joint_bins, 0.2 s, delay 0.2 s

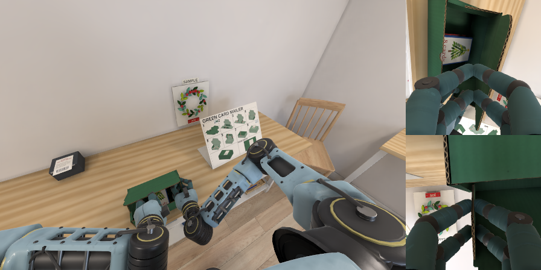R joints 67 31 -121 120 -18 -97 31, 456 -101 913, 94 -5 -34, 7 100 6, 0, tips 18 -7 131, 19 6 131, -19 7 131, -19 -6 130. L joints 78 20 -103 135 26 -107 -58, 379 17 1001, 74 -1 -67, 66 17 73, 0, tips 19 5 130, 19 -6 131, -19 -5 131, -19 5 131. Torso joints 751. Base. Camera 129 -40 1461, 68 -36 -64, -47 -88 0

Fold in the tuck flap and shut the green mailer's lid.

128 128 128 128 128 128 128 0 128 128 128 128 128 128 128 127 127 128 127 129 129 129 128 128 129 128 127 0 128 128 128 128 128 128 128 128 128 128 128 128 128 128 128 128
